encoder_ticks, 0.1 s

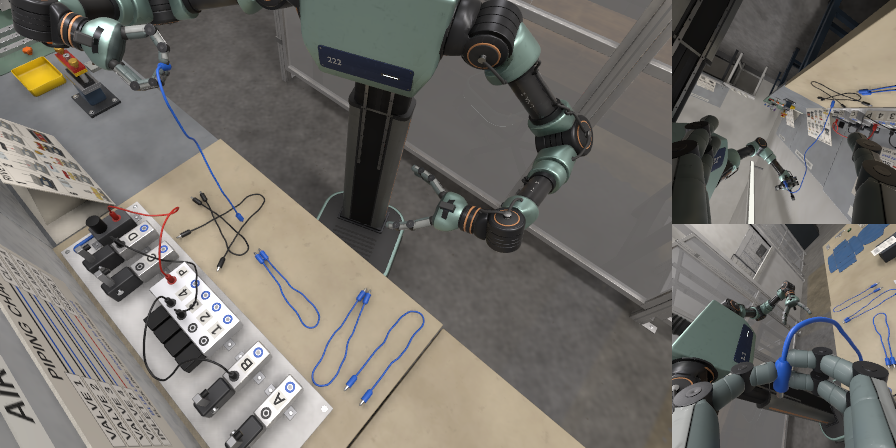R joints 22 72 97 149 -101 68, 386 -317 1318, -19 93 -32, 73 -9 -68, 6, tips 0 -14 128, 12 11 131, -12 9 132. L joints -14 51 116 -62 86 27, 302 187 1062, -23 -91 -35, 93 -10 -36, 126, tips 0 75 145, 12 -74 147, -12 -74 147. Torso joints 803. Base. Camera 833 212 1780, -48 -18 -86, -39 92 2
2301,2868,3152,3745,899,2822,6,0,-14,128,12,11,131,-12,9,132,1886,2626,3366,1346,3023,2356,126,0,75,145,12,-74,147,-12,-74,147,803,0,0,2048

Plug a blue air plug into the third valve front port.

2301,2868,3152,3745,899,2822,0,0,-1,121,12,-1,124,-12,-5,123,1886,2626,3366,1346,3023,2356,126,0,75,145,12,-74,147,-12,-74,147,803,0,0,2048
